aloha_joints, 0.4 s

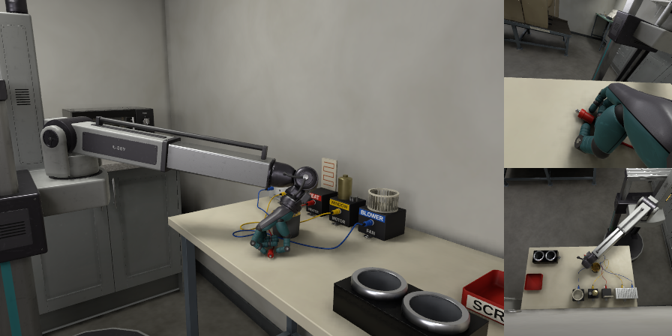R joints 49 82 289 -25 -111 170, 422 -581 850, -14 -30 -94, -82 57 -6, 9, tips 17 28 104, 18 67 105, 6 36 86, -9 32 78, -19 33 70. Torso joints 653. Base. Camera -151 -1325 1297, 55 81 -21, 82 -57 -1
[0.851, 1.425, 0.289, -0.431, -1.939, 2.967, 0.09, 0.017, 0.028, 0.104, 0.018, 0.067, 0.105, 0.006, 0.036, 0.086, -0.009, 0.032, 0.078, -0.019, 0.033, 0.070, 0.653, 0.000, 0.000, 0.000]

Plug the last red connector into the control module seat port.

[0.849, 1.415, 0.291, -0.428, -1.931, 2.973, 0.07, 0.017, 0.031, 0.104, 0.018, 0.065, 0.105, 0.006, 0.036, 0.086, -0.009, 0.031, 0.078, -0.018, 0.033, 0.071, 0.653, 0.000, 0.000, 0.000]
